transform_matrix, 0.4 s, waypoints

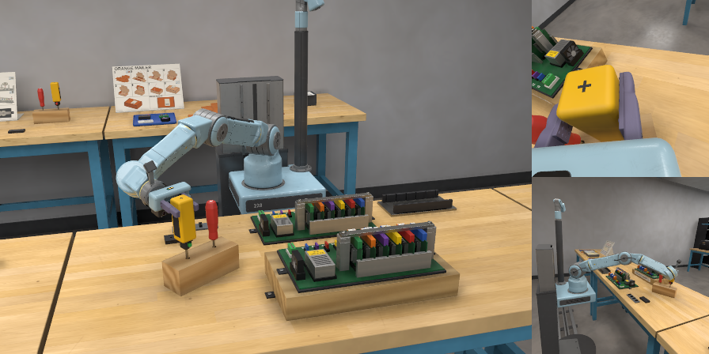R 765 -357 206, 86 49 -17, 49 -87 -3, 41. Base. Camera 1910 -394 686, -92 20 -33, 22 98 -2
matrix: 0.165 0.488 0.857 0.765 0.055 -0.872 0.486 -0.357 0.985 -0.033 -0.171 0.206; gripper: 0.041
base: 0.000 0.000 0.000

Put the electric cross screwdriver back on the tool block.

matrix: 0.164 0.489 0.857 0.765 0.062 -0.872 0.486 -0.358 0.984 -0.027 -0.173 0.200; gripper: 0.032
